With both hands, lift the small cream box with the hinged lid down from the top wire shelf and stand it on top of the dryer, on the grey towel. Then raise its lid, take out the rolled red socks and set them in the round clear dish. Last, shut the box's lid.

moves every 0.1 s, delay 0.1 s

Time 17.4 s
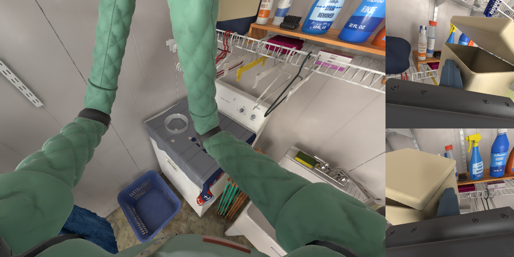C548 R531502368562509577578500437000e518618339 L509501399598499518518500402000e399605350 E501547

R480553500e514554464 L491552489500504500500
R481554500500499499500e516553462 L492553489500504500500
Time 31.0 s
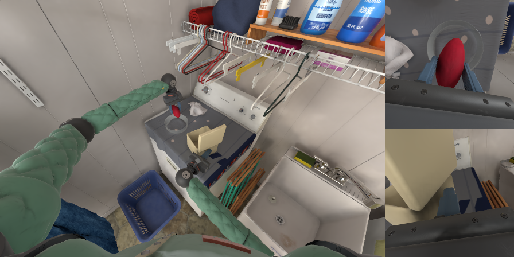C548 R525671362564509576577500436000e579687233 L472661434511599494413507452050e383609342 E501547

L502514494
L503525491
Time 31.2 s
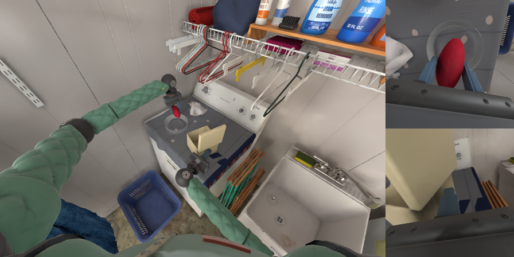C548 R525671362564509576577500436000e579687233 L472663434512599494413507452050e383610342 E501547

L503530491
L503530492
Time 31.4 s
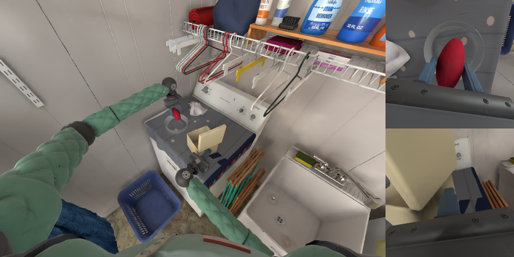C548 R525671362564509576577500436000e579687233 L473670432511599494413507452050e383615340 E501547

L502526494
L501521497
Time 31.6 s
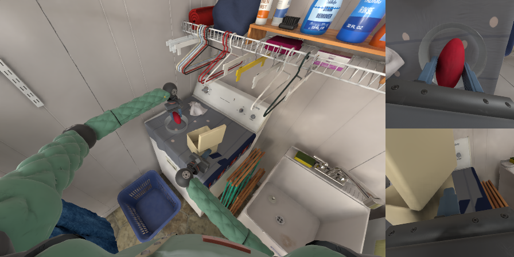C548 R525671362564509576577500436000e579687233 L473677430511599493413507452050e384617339 E501547

L501519498
L501517499
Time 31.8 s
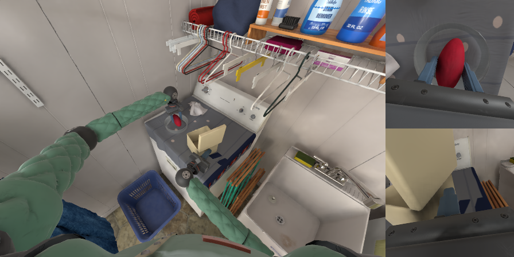C548 R525671362564509576577500436000e579687233 L473680430511599494413507452050e384618338 E501547

L501514498500500500530
L501507499
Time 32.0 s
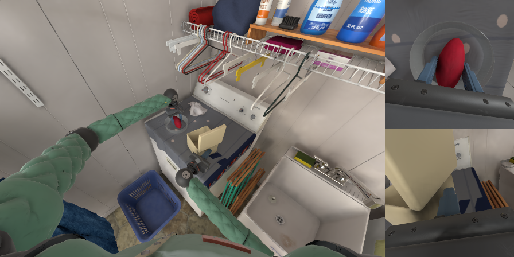C548 R525671362564509576577500436000e579687233 L473686430511599493413507452050e385620338 E501547

hold
L501498499
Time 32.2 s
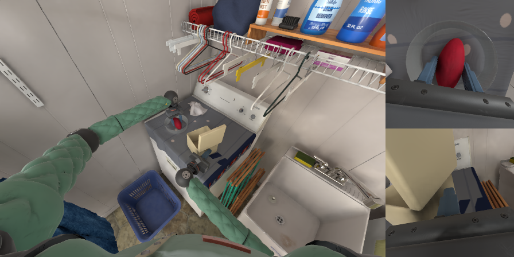C548 R525671362564509576577500436000e579687233 L473687430512599493413507452050e385620338 E501547

hold
hold
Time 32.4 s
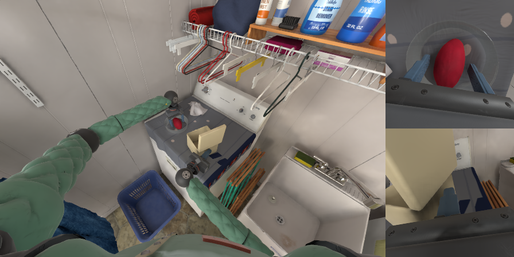C548 R525671362564509576577500436000e579687233 L473687430512599493413507452080e385620338 E501547

hold
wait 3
R505494491499499500500 L501490499
